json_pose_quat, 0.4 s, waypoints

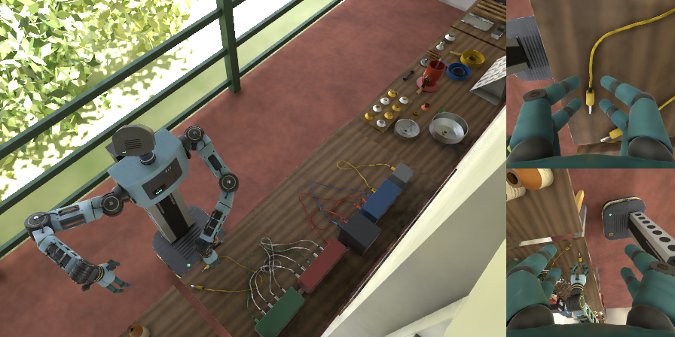R 296 -409 1136, 5 26 -96, -98 18 0, 89, tips 19 -52 131, 19 52 131, -19 52 131, -19 -52 131. L 430 -64 848, 1 5 -100, 99 -15 0, 26, tips 19 21 131, 19 -21 131, -19 -21 131, -19 21 131. Base. Camera 1019 -275 2594, -39 36 -85, 73 69 -5
{"right": {"position": [0.296, -0.409, 1.136], "rotation": [0.104, -0.635, 0.761, 0.087], "gripper": 0.089, "thumb": [0.019, -0.052, 0.131], "index": [0.019, 0.052, 0.131], "middle": [-0.019, 0.052, 0.131], "ring": [-0.019, -0.052, 0.131]}, "left": {"position": [0.430, -0.064, 0.848], "rotation": [0.017, -0.756, -0.654, -0.021], "gripper": 0.026, "thumb": [0.019, 0.021, 0.131], "index": [0.019, -0.021, 0.131], "middle": [-0.019, -0.021, 0.131], "ring": [-0.019, 0.021, 0.131]}, "base": [0.000, 0.000, 0.000]}

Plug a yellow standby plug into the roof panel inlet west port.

{"right": {"position": [0.296, -0.409, 1.137], "index": [0.019, 0.053, 0.131]}, "left": {"position": [0.430, -0.070, 0.815], "rotation": [0.015, -0.759, -0.650, -0.018], "middle": [-0.019, -0.022, 0.131]}}
